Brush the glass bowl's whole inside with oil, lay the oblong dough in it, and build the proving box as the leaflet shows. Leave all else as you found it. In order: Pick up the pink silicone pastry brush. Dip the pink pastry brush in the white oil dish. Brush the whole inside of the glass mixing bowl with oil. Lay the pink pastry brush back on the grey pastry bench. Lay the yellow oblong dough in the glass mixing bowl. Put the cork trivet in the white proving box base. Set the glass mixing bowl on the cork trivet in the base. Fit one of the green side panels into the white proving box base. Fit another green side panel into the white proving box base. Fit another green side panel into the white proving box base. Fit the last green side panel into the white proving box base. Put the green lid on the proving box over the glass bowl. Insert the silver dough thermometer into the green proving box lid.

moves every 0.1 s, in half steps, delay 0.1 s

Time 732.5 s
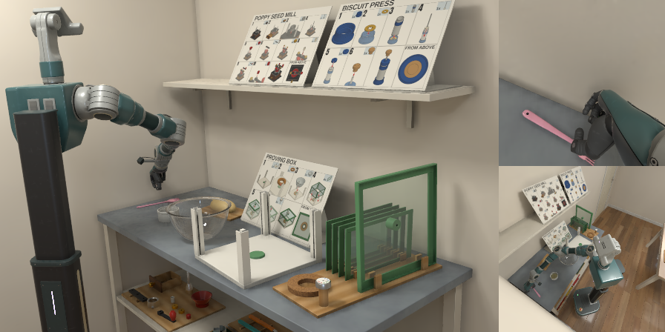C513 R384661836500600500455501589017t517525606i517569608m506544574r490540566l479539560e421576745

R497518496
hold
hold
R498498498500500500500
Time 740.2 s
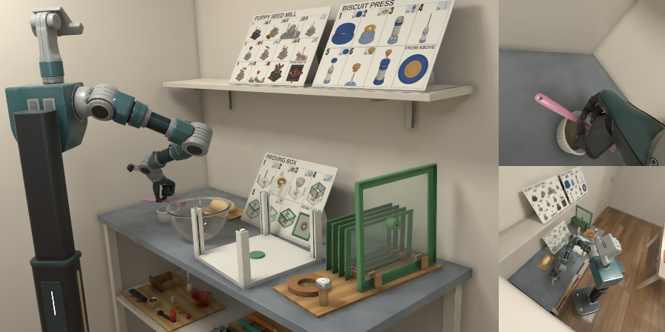C513 R400658775500600500537500593000t518535607i519555607m506545564r490542558l479541552e448577700

hold
hold
R496510501500502500500
R494518503500506500500
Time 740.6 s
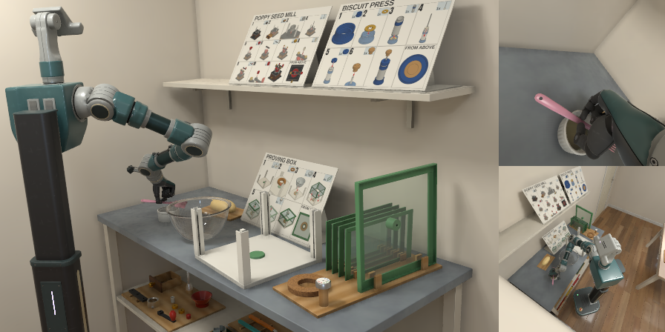C513 R400659775500600500537500593000t518535607i519555607m506545564r490542558l479541552e447578700

R494522501500506500500
R494518501502504500500
R496516501
R498512498500502500500
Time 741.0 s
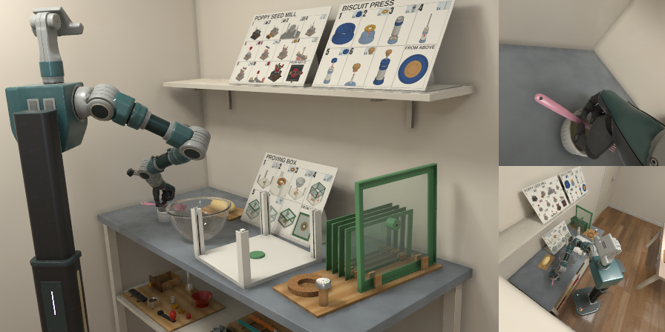C513 R400663776500600500540500592000t518535607i519555607m506545564r490542558l479541552e445581701

R498506498
R498502498
hold
hold
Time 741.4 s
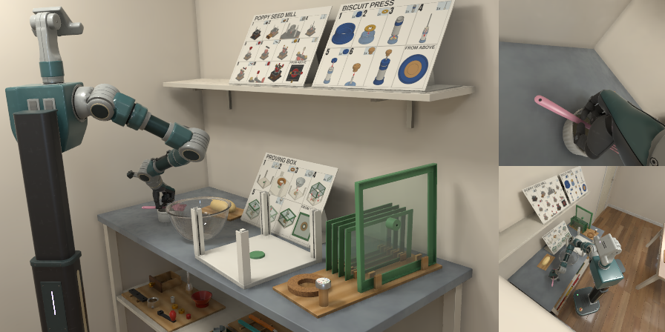C513 R399665776500600500541500591000t518535607i519555607m506545564r490542558l479541552e445582701

hold
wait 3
R498500500t500502499i500498500
Rt501500500i500499500
Rt500499500i500501500
